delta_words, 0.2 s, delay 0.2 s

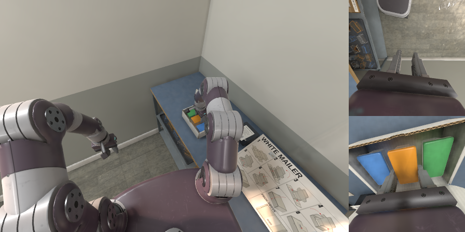R 184 774 567, 14 99 7, -45 0 89, 55. L -320 663 267, 2 100 -4, -95 0 -30, 30. Base. Head -18 53. Camera 845, 0 80 60, 100 0 0

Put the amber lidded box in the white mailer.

R down 10 tipaway 0 open 10 L right 0 B500500500
